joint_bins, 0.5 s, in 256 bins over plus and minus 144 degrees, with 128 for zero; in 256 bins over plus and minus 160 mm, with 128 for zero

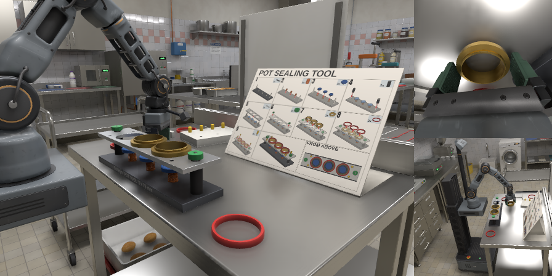R joints -10 29 114 0 38 59, 468 69 29, -1 0 -100, -76 -65 1, 94. Torso joints 519. Base. Camera 24 -754 273, 60 76 -24, 78 -62 -1

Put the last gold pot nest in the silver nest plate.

128 128 128 128 128 128 211 128 128 128 128
